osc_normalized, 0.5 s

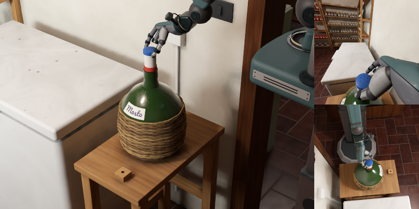R 564 163 1118, 23 54 -81, 91 -42 -3, 39, tips 15 10 125, 15 84 125, 7 44 68. Camera -584 1272 1958, 59 -58 -56, -71 -70 -2

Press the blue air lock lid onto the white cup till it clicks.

[-0.048, -0.001, 0.180, -0.141, 0.101, 0.110, 0.19, 0.000, 0.000, 0.000, 0.000, 0.000, 0.000, 0.000, -0.007, 0.022]
